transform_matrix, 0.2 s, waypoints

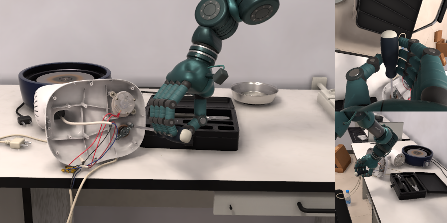R 413 382 130, -41 35 -84, -33 81 49, 24, tips 0 -23 145, 35 19 146, 12 19 146, -12 18 146, -35 16 146. Camera -571 403 510, 94 -1 -33, 0 -100 2
matrix: -0.851 -0.325 -0.413 0.413 -0.477 0.808 0.346 0.382 0.221 0.491 -0.843 0.130; gripper: 0.024; thumb: 0.000 -0.023 0.145; index: 0.035 0.019 0.146; middle: 0.012 0.019 0.146; ring: -0.012 0.018 0.146; little: -0.035 0.016 0.146

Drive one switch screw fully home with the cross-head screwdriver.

matrix: -0.852 -0.389 -0.350 0.412 -0.476 0.854 0.209 0.383 0.218 0.344 -0.913 0.132; gripper: 0.009; thumb: 0.000 0.004 0.133; index: 0.035 0.006 0.142; middle: 0.012 0.005 0.140; ring: -0.012 0.007 0.142; little: -0.035 0.006 0.143
